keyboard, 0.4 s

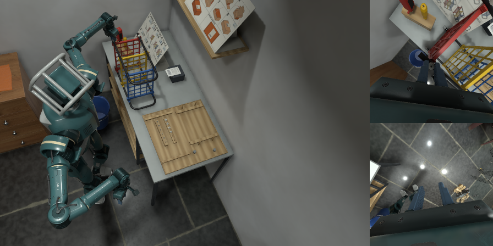R -122 1488 376, -1 96 -27, -28 -26 -93, 36. L -308 1495 1519, 11 98 15, 81 0 -58, 15. Base. Camera 1854, 12 86 50, 99 -14 0

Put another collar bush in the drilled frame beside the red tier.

L> f4 x15
